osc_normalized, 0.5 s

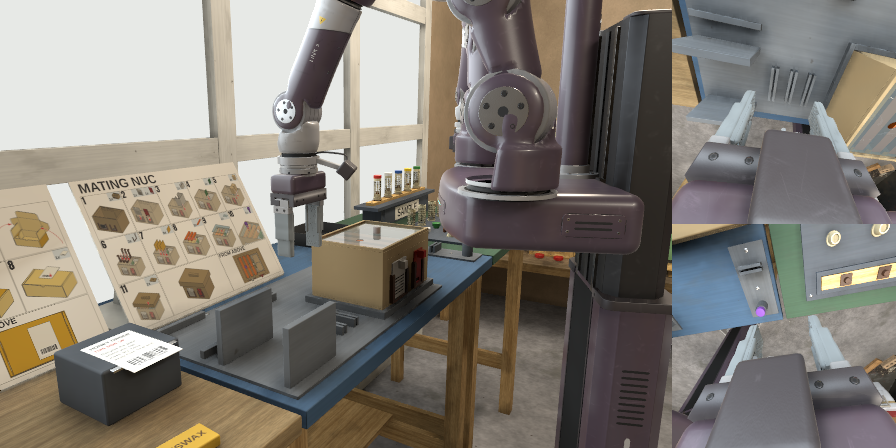R 90 -530 197, 0 1 -100, -34 -94 -1, 60. L 384 85 157, 0 1 -100, -35 -94 0, 70. Base. Camera 143 913 379, 20 -96 -21, -98 -21 -1

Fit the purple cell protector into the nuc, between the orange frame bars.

[-0.005, 0.029, 0.015, -0.009, -0.001, 0.000, -0.27, -0.002, 0.028, 0.000, -0.017, -0.003, 0.001, -0.49, -0.043, 0.458, -0.003]
